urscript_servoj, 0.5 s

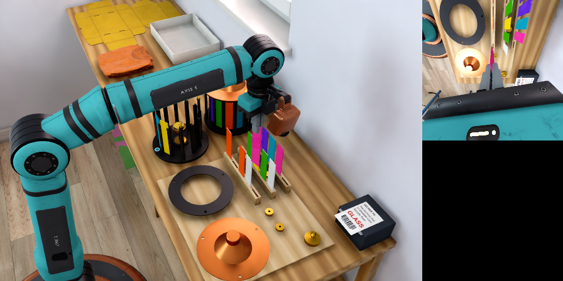R joints 14 2 81 0 96 72, 655 -145 312, 0 0 -100, 100 7 0, 2. Camera 84 -806 1072, 39 62 -68, 83 -56 -3
servoj([0.2401, 0.0397, 1.4183, 0.0010, 1.6809, 1.2613])
rq_move(250)

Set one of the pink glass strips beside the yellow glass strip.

servoj([0.0269, -0.0367, 1.3800, 0.0042, 1.7956, 1.0458])
rq_move(255)
